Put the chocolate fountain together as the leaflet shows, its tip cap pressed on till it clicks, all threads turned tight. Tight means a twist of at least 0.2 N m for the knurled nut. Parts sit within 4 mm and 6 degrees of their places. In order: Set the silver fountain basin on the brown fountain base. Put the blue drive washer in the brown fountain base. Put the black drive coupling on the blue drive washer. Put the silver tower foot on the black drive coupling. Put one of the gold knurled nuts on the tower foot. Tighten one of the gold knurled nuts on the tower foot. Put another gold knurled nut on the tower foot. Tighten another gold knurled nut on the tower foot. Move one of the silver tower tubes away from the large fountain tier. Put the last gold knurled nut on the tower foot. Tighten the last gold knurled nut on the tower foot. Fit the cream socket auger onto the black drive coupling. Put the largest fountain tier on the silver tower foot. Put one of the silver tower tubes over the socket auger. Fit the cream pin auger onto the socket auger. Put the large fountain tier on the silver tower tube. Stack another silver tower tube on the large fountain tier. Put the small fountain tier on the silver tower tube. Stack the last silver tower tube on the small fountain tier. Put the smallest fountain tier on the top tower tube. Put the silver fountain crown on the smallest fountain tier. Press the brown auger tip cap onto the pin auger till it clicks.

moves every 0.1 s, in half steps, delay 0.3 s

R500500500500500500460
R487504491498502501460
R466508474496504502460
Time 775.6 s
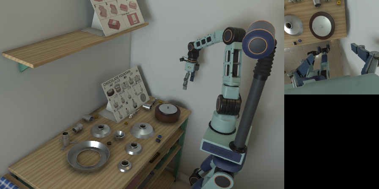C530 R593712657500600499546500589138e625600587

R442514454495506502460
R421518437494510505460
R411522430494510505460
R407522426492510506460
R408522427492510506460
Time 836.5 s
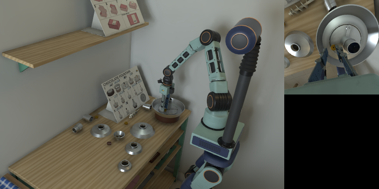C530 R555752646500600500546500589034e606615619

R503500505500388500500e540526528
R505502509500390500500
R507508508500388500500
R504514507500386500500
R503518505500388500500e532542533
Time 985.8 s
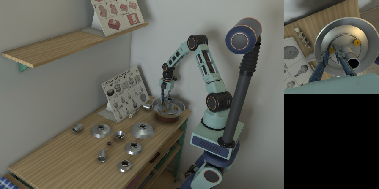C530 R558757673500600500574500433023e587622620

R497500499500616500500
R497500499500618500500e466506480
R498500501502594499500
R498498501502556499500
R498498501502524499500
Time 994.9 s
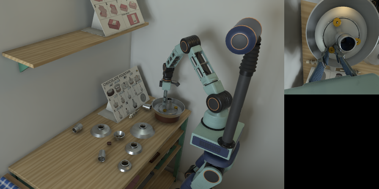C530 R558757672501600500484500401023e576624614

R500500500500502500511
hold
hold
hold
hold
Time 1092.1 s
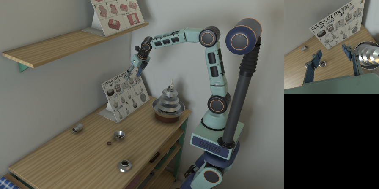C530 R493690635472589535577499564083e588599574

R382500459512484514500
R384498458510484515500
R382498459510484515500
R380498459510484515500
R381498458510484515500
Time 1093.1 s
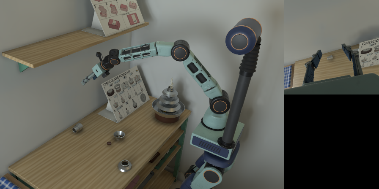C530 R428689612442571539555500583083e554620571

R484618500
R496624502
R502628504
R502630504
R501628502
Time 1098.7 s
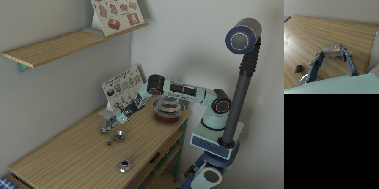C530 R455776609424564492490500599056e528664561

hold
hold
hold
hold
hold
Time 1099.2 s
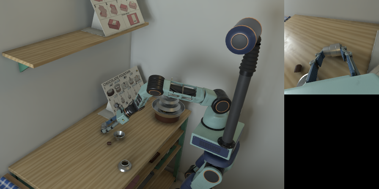C530 R455776609424564492490500599056e528665561

R500500500500500500524
hold
hold
hold
hold
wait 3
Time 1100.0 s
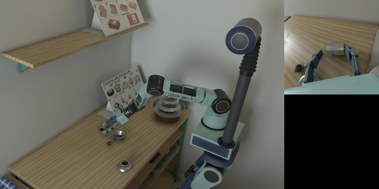C530 R455776609424564492490500599082e528664561

R500474500
R498448501500502500500
R498438501500516496500
R498444501500532491500e522438449
R496460500500548488500
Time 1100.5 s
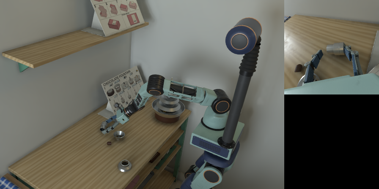C530 R455772609424564492490500600083e529660560

R496480502499558485500
R498490501496562484500
R499490503494562485500
R498490501492564486500
R499488503491564487500
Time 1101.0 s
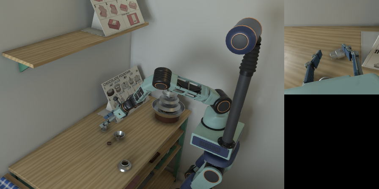C530 R454762610431571516523500597083e534647549

R498488501491564487500
R499488503490562490500
R500490500488562491500
R502492499486562492500
R502494499487556493500
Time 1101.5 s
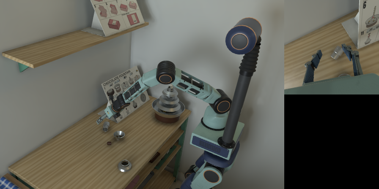C530 R454758610462581545577501563083e537641552

R500502500488548495500
R500522500492532498500
R501536502496518500500
R500526500
R500508500
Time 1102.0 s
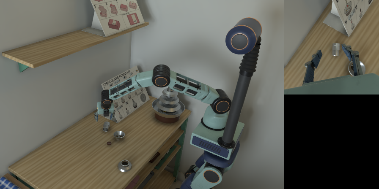C530 R453757610492588547599500516083e532652558

hold
hold
hold
hold
R504502507499508498487
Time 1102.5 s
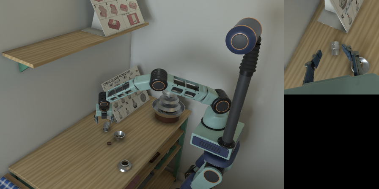C530 R454762610494588547599500511083e531655558

R509506513499516498500
R511510517500522500500
R514510517500524500500
R509518513500518500500
R505528509500510500500
R502532504500504500500
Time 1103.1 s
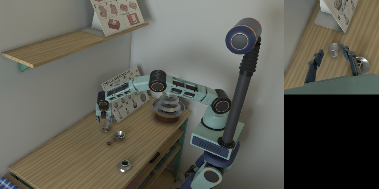C530 R456763613501588547600500498070e529659560

R500532500
R500534500
R500534500
R500520500
hold
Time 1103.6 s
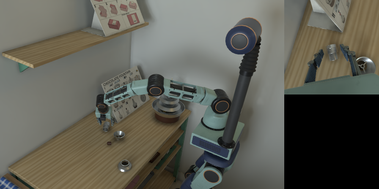C530 R457770614504588546600500491070e528665561

hold
hold
R500500500500500500463
hold
hold
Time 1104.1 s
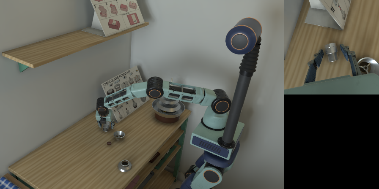C530 R457774614504588547600500492070e527668561

hold
hold
hold
hold
hold
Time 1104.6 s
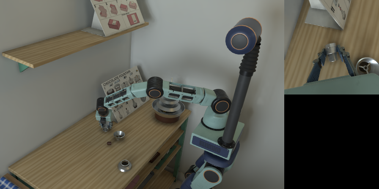C530 R457774614504588547600500491045e527668561

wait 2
R503474501500498500500
R510446506496492500500
R534432516484474500500e533386536
R559434525473458496500
R573432529465448494500
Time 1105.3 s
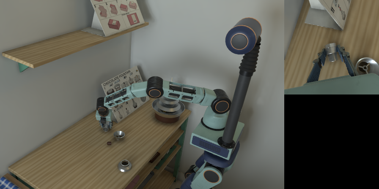C530 R457771614503589546600500493044e529662561

R575428530466446491500
R575430530468446488500
R575432530468444483500
R576432531468444479500
R575432532470446478500
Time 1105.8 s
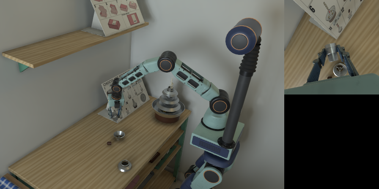C530 R474752621492597521594500535044e548630584

R576432531473444476500
R578432530476444472500
R579434532480444468500
R577438533484446466500
R579438532486446466500
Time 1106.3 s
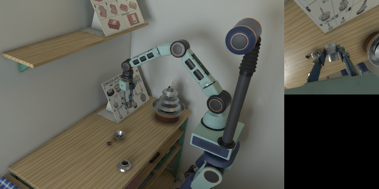C530 R492736628505600496567500574044e561625600

R583438535490444465500
R585440535494444464500
R584442536498444462500
R584442536502446462500
R586442537505446463500
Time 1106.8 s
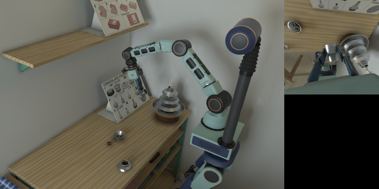C530 R514718637537593492520500598044e563626604

R586442537508446464500
R585444538512444464500
R586444540516444466500e552444458
R583444539519446469500e562442455
R581446540521448472500
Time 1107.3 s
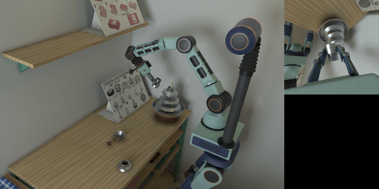C530 R540701648563573525464500593044e571614595

R574458535521452475500
R551502522514466483500
R527544512509482491500
R507560508
R501554502
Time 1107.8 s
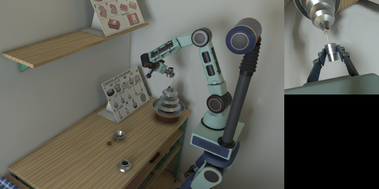C530 R561689657556550566424500565044e586601583

R502530499
hold
R500500500
hold
hold
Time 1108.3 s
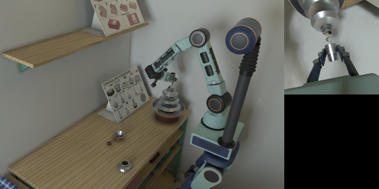C530 R563701659555546570421500562044e581605587

hold
R497502499502498499500
R497508499
R497522499502500499500
R500536500
R498540501
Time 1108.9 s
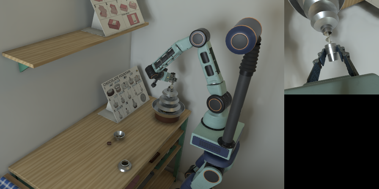C530 R563701659554546570421500561044e581605587

R500536500
R500522500
hold
hold
R502498499
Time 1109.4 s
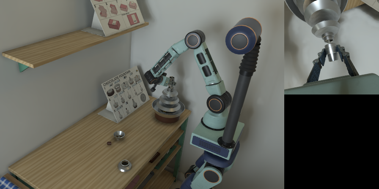C530 R562710659555545570421500561044e575609591

hold
R501502497
R501506497
R500508500
R500508500
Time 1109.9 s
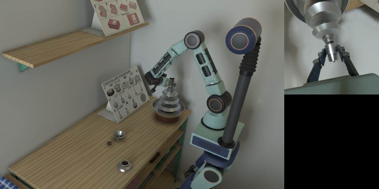C530 R563710659554546570421500561044e575609591

R500510500
R500510500
R500510500
R500508500
R500508500
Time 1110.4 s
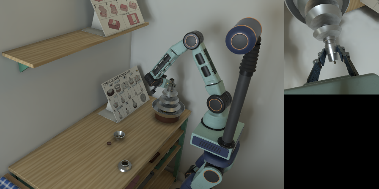C530 R563713658555546570421500561044e574610592

R500510500498500501500
R500510500
R500510500
R500508500
R500500500500500500500
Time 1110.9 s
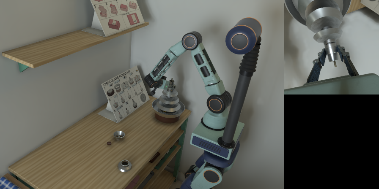C530 R563715658554546570421500561044e573611593

hold
hold
hold
hold
hold
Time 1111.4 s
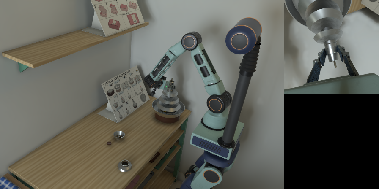C530 R563716658555546570421500561044e572611593

R500500500500500500525
hold
hold
hold
hold
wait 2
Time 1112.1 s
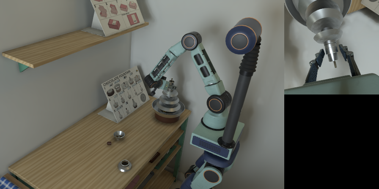C530 R563716658555546570421500561070e572611593

hold
R487488480499500503504
R469478455497502504500
R455490426490504507500
R447514406483506514500
R445526398479508516500
R445530395477508517500
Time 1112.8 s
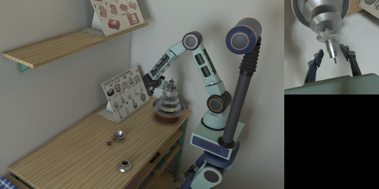C530 R558713652554548569421500562070e573610590

R444530394477508520500
R444530394477510521500
R442532390476510522500
R443532392475510521500e490504499
R442534390476508522500e488508500
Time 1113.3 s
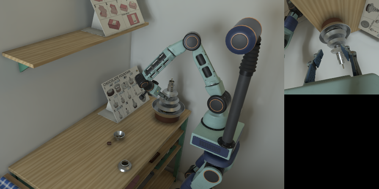C530 R541721621547571552426499568074e571609584

R444538394477510521500
R442540393478510523500
R443542395477508524500
R444546394477508524500
R444546396478510523500
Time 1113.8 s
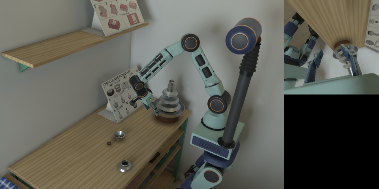C530 R526730592535588533432499574074e567611582

R444548396479510525500
R445550400479508525500
R447552399479508525500
R445552398480508527500
R445550400480508527500e469524485
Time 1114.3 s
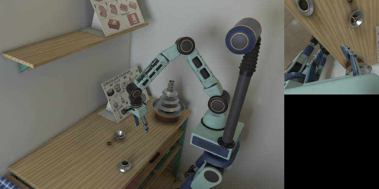C530 R512741566519597515438500578074e562614580

R445550400480508527500
R449552407484508525500
R457552421486508521500
R472552449490504515500
R486548478493502508500
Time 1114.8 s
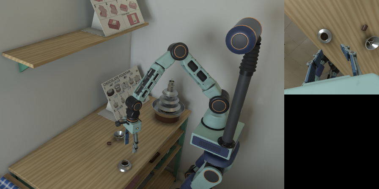C530 R498755539497600498444500583074e553621575

R494530494
hold
hold
hold
hold
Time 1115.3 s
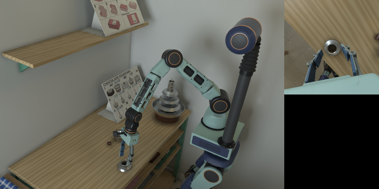C530 R493766530488599492447500585074e545628567

hold
R500514500
R499526503
R500530500
R500524500
R500514500
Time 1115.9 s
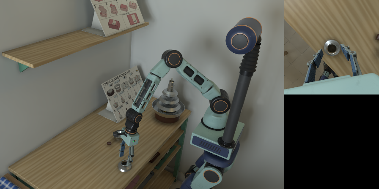C530 R493768530488599492447500585074e545628567

hold
hold
hold
R500500500500500500463
hold
hold
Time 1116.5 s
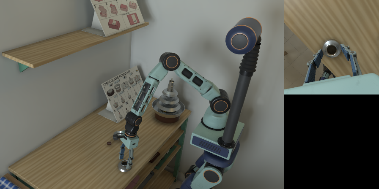C530 R493772530488599492447500585074e543631566

hold
hold
hold
hold
hold
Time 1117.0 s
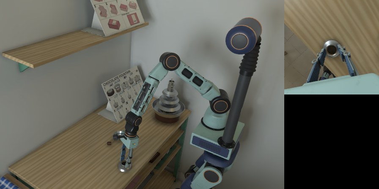C530 R492772530488599492447500585049e543631566

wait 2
R503472505
R509444516
R525430546500504500500
R541432576500506500500
R550432591500508500500
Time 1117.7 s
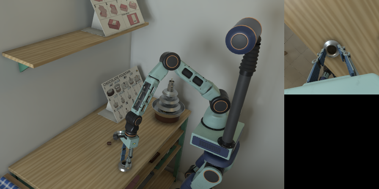C530 R493768531488599492447500585048e546627568

R551432593501508497500
R551430593501508497500
R551430593499506498500
R552430595499506498500e598458542
R553430597501508497500e599462528
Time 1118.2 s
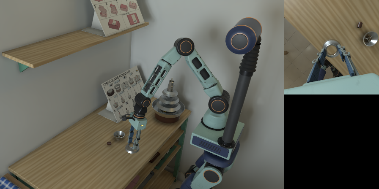C530 R503751550486599493452499588048e562613579

R552432595501508497500
R552432595499508498500
R553432597500508500500
R553436597502508499500
R553438597501508497500
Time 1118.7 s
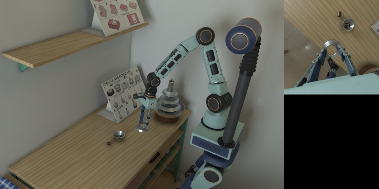C530 R519730577486599494458500591048e595599585

R551438598499506498500
R553440601500506500500
R555442600502508499500
R555444602502508499500
R555446602501508497500
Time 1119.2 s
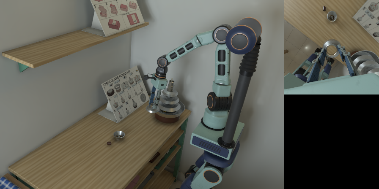C530 R533712603486599495464500593048e609594573

R556446606499508498500
R554448603500508500500
R555446602502508499500
R555448597502508499500
R555450600502508499500
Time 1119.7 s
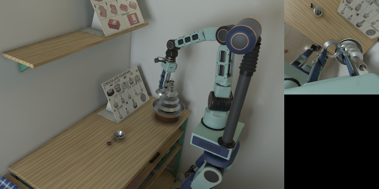C530 R547699628486599495471500596048e611594572

R550460596500506500500e523514558
R536500569500504500500
R521544539502504499500
R506562515
R499556503
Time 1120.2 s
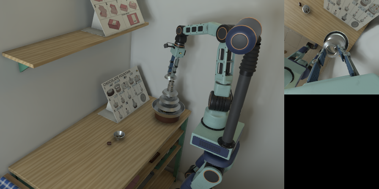C530 R563685657485599496478500598048e617597587

R499534498
hold
hold
hold
hold
